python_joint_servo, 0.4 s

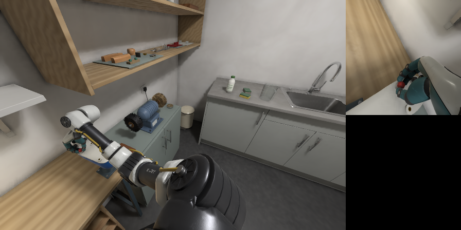R joints 43 13 81 33 -93 -30, 610 -264 1026, 0 0 -100, 82 57 0, 12, tips 15 33 124, 24 59 125, 6 60 126, -10 40 66, -21 39 59. Torso joints 417. Base. Camera 29 -85 1535, 31 -74 -60, -92 -39 1
arm.servo_j([0.759, 0.233, 1.411, 0.581, -1.620, -0.527])
arm.gripper.move(0.012)
arm.move_thumb(0.015, 0.033, 0.124)
arm.move_index(0.024, 0.059, 0.125)
arm.move_middle(0.006, 0.060, 0.126)
arm.move_ring(-0.010, 0.040, 0.066)
arm.move_little(-0.021, 0.039, 0.059)
torso.move(0.417)
base.move(0.000, 0.000, 0.000)

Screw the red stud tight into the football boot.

arm.servo_j([0.676, 0.009, 1.492, -0.162, -1.526, 0.232])
arm.gripper.move(0.000)
arm.move_thumb(0.016, 0.047, 0.120)
arm.move_index(0.022, 0.052, 0.123)
arm.move_middle(0.006, 0.052, 0.122)
arm.move_ring(-0.010, 0.040, 0.060)
arm.move_little(-0.020, 0.040, 0.055)
